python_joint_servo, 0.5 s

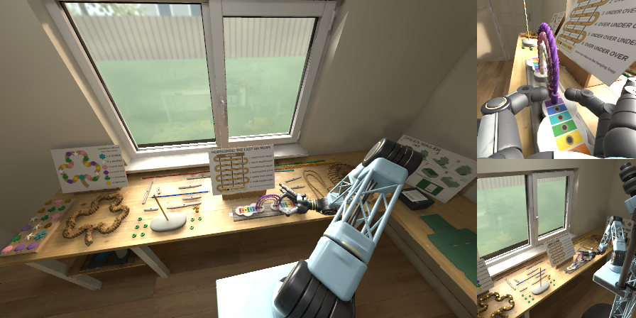R joints 56 65 10 109 58 75 -80, 546 -166 60, 38 91 -18, 92 -39 1, 27, tips 0 -27 158, 30 125 157, 0 24 160, -30 129 153. Torso joints 505. Base. Camera 23 187 906, 75 -14 -65, -19 -98 0
arm.servo_j([0.980, 1.132, 0.170, 1.904, 1.013, 1.309, -1.401])
arm.gripper.move(0.027)
arm.move_thumb(0.000, -0.027, 0.158)
arm.move_index(0.030, 0.125, 0.157)
arm.move_middle(0.000, 0.024, 0.160)
arm.move_ring(-0.030, 0.129, 0.153)
torso.move(0.505)
base.move(0.000, 0.000, 0.000)

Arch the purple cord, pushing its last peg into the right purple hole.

arm.servo_j([0.977, 1.129, 0.156, 1.898, 1.013, 1.339, -1.393])
arm.move_thumb(0.000, -0.027, 0.157)
arm.move_ring(-0.030, 0.128, 0.154)
